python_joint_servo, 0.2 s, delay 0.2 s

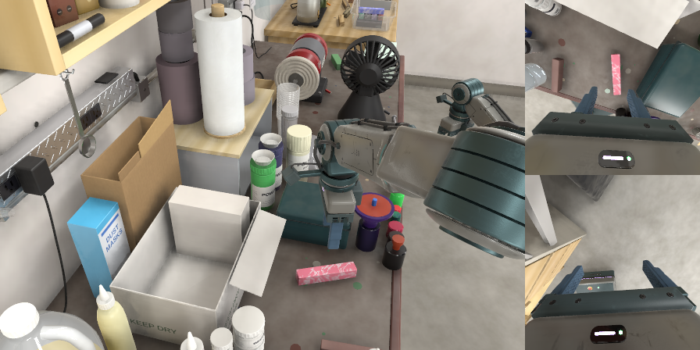R joints 48 0 68 0 -116 0, 724 -239 854, 0 0 -100, 0 -100 0, 110. L joints -14 126 113 119 -64 82, 461 474 1052, -1 1 -100, 88 -48 -1, 55. Torso joints 685. Camera 0 899 1656, 69 -40 -61, -50 -86 0
right.servo_j([0.840, 0.000, 1.182, -0.002, -2.019, -0.001])
right.gripper.move(0.110)
left.servo_j([-0.243, 2.203, 1.974, 2.072, -1.117, 1.435])
left.gripper.move(0.055)
torso.move(0.685)

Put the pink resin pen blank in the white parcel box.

right.servo_j([0.839, 0.000, 1.184, -0.001, -2.020, 0.000])
left.servo_j([-0.394, 2.223, 2.002, 2.007, -0.954, 1.642])
